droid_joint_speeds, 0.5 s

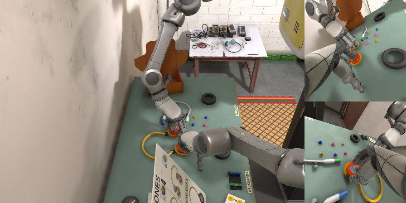R joints 77 10 -123 54 -18 47 64, 517 103 29, 0 0 -100, -67 74 0, 45, tips 14 20 134, 26 81 135, 7 82 135, -11 45 61. L joints 27 69 -74 119 39 -23 11, 457 246 39, 3 -3 -100, -50 86 -4, 104, tips 9 10 133, 26 -112 135, 7 -113 135, -11 -44 71. Torso joints 848. Camera 528 898 887, 7 -74 -67, -100 -3 -6

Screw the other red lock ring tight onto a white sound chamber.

[0.07, 0.28, -0.11, 0.94, 0.24, -1.74, 1.21, 0.71, 0.002, -0.001, -0.002, 0.000, 0.000, 0.000, 0.000, 0.000, 0.000, 0.000, 0.003, 0.001, 0.00, 0.00, 0.00, 0.00, 0.01, 0.00, 0.00, 0.01, 0.000, 0.000, 0.000, 0.000, 0.000, 0.000, 0.000, 0.000, 0.000, 0.000, 0.000, 0.000, 0.000]
